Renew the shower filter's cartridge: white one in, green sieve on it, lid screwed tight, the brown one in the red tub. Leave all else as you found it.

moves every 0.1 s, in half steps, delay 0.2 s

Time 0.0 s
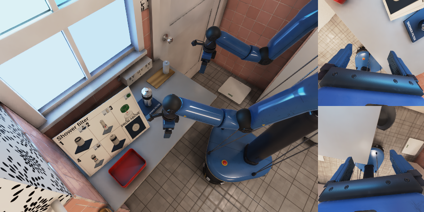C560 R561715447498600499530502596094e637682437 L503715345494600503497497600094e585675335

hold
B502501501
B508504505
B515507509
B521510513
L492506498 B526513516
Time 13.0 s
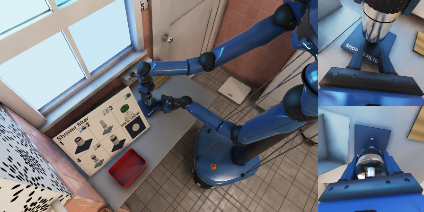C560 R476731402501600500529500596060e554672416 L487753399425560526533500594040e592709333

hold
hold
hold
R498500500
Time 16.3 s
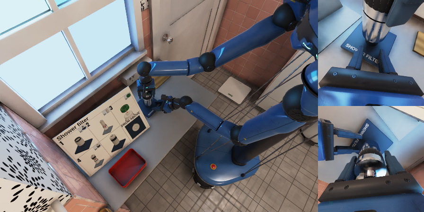C560 R476731403499600500401499485069e555673416 L487753399425560526533500594040e592709333

R500500500500528500500
hold
hold
R498502500500500500479
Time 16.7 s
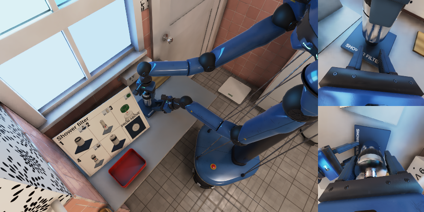C560 R476731402499600500407499537069e555673416 L487753399425560526533500594040e592709333

hold
hold
R498500502
hold
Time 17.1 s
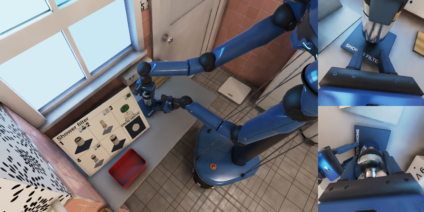C560 R476731402499600500407499538062e555673416 L487753399425560526533500594040e592709333

hold
R496500502500480500500
R496500502500456500500
R496500502500430500500
R496500502500410500500
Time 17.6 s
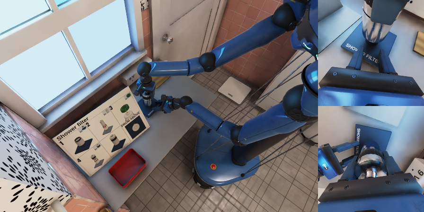C560 R476731402500600500405500532060e555673416 L487753399425560526533500594040e592709333

R496500502500400500500
R496500502500396500500
R496500502500396500500
R496500502500398500500
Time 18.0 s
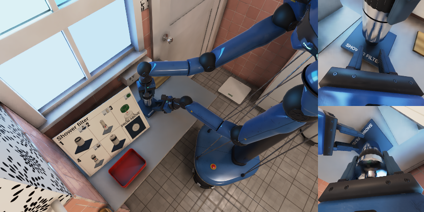C560 R476731402500600500404500471060e555673416 L487753399425560526533500594040e592709333

R496500502500396500500
R496500502500396500500
R496500502500398500500
R494500502500398500500
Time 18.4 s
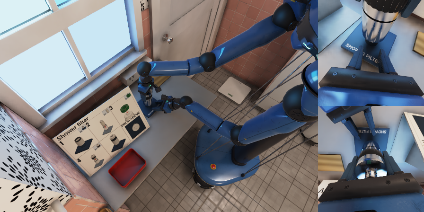C560 R476731402500600499461499408060e555673416 L487753399425560526533500594040e592709333

R494500502500396500500
R494500500500396500500
R494500500500396500500
R496500500500396500500
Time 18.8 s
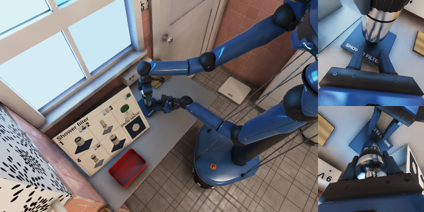C560 R476731402500600500536500407060e555673416 L487753399425560526533500594040e592709333

R496500500500398500500
R496500500500398500500
R496500500500396500500
R496500500500396500500
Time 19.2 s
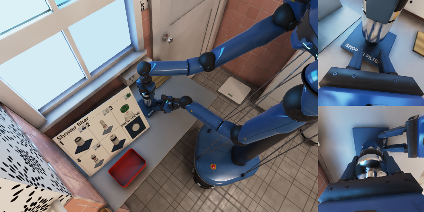C560 R476731403500600500591500459060e555673416 L487753399425560526533500594040e592709333

R496500500500396500500
R496500500500396500500
R496500500500398500500
R496500500500398500500
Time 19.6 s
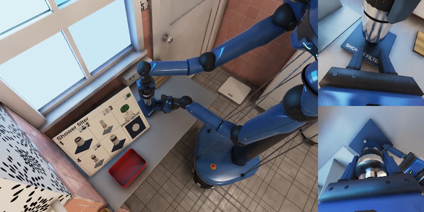C560 R476731403500600500597500525060e555673416 L487753399425560526533500594040e592709333

R496500500500396500500
R496500500500400500500
R498500500500420500500
R498500500500444500510
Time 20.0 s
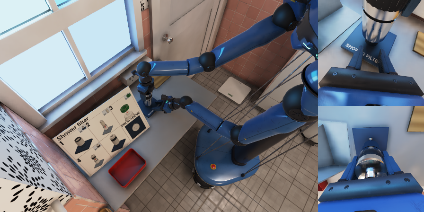C560 R476731403500600500552500586060e555673416 L487753399425560526533500594040e592709333

R498500500500470500509
hold
hold
hold
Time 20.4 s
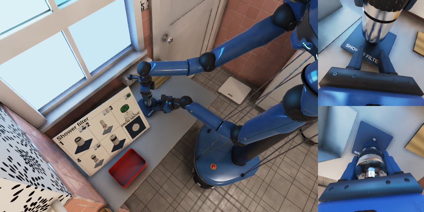C560 R476731402500600500510500600060e555673416 L486753399425560526533500594040e592709333

hold
R498500500500502500500
R498500500500520500500
R498502500500542500500
R500502500500568498500
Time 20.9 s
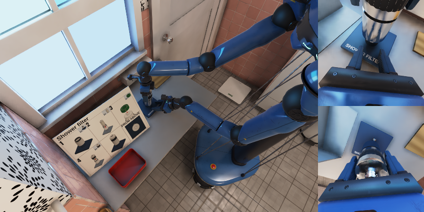C560 R476730402500600500510500599069e555673416 L486753399425560526533500594040e592709333

R500500500500590498500
R498500500500600500500
R498502502500602500500
R498502502500602500500
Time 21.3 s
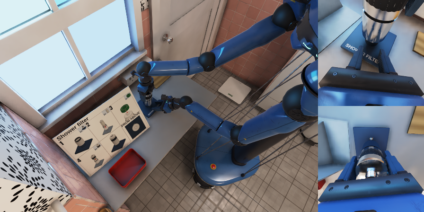C560 R476730402500600500556500583069e554672416 L487753399425560526533500594040e592709333

R498500500500602500500
R500500500500602500500
R500502500500600500500
R498502500500600500500
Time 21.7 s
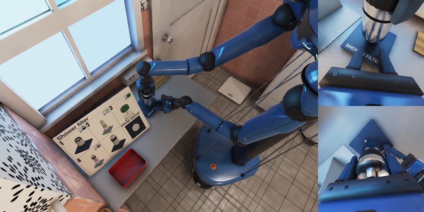C560 R476730403500600500598500520069e554672416 L487753399425560526533500594040e592709333

R498500500500602500500
R498500500500602500500
R500502500500602500500
R498502500500602500500
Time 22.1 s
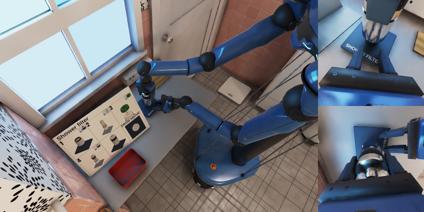C560 R476731402500600500589500455069e555673416 L487753399425560526533500594040e592709333

R498500500498602500500
R498500500498602500500
R500502500500602498500
R498500500500602498500
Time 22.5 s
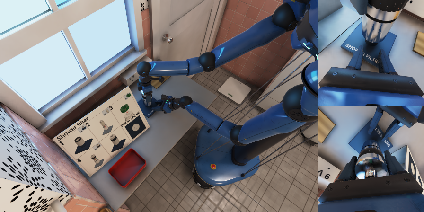C560 R476730402499600500522500403069e555673416 L487753399425560526533500594040e592709333

R498500500500600500500
R498502502500600500500
R500502500500602500500
R498500500500602500500
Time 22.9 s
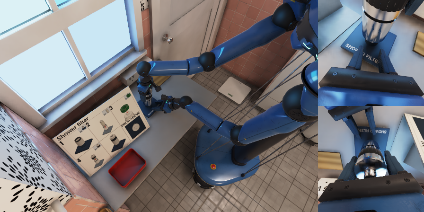C560 R476730402500600500448500415069e554673416 L486753399425560526533500594040e592709333

R498500500500602500500
R498500502500602500500
R500500500500598500500
R500502500500578500500
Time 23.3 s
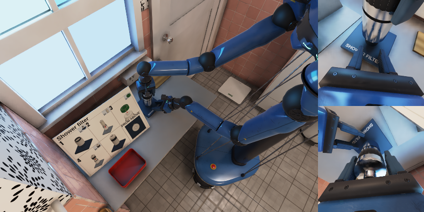C560 R476730402500600500403500476069e554673416 L487753399425560526533500594040e592709333

R498502500500554500500
R498500500500528500500
R498500500
hold
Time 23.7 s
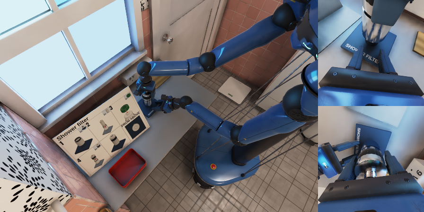C560 R476731402500600500405500530069e555673416 L487753399425560526533500594040e592709333

R498502502500500500479
hold
R498500500
hold
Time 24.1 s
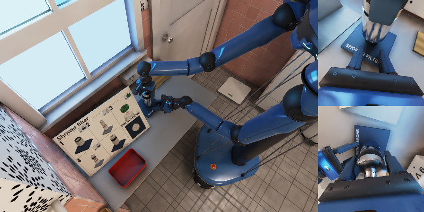C560 R476731403500600500407500538069e555673416 L487753399425560526533500594040e592709333

hold
hold
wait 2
R496500500500480500500
R496500500500456500500
